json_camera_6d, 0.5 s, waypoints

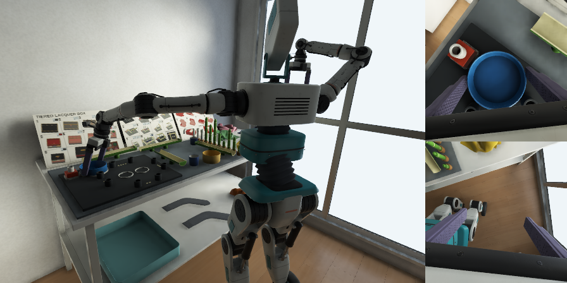R 496 -298 1291, -3 96 28, 94 -7 34, 128. L -589 123 1064, -37 89 26, 0 -28 96, 128. Base. Camera 1285, 3 -96 -28
{"right": {"position": [0.496, -0.298, 1.291], "rotation": [-0.342, -0.276, 0.898, 0.939, -0.067, 0.337], "gripper": 0.128}, "left": {"position": [-0.589, 0.123, 1.064], "rotation": [-0.930, -0.352, -0.105, -0.001, -0.283, 0.959], "gripper": 0.128}, "base": [0.000, 0.000, 0.000]}

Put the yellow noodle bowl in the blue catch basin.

{"right": {"position": [0.496, -0.298, 1.291], "rotation": [-0.342, -0.276, 0.898, 0.939, -0.067, 0.337], "gripper": 0.128}, "left": {"position": [-0.572, 0.080, 1.058], "rotation": [-0.930, -0.354, -0.101, 0.004, -0.284, 0.959], "gripper": 0.128}, "base": [0.000, 0.000, 0.000]}
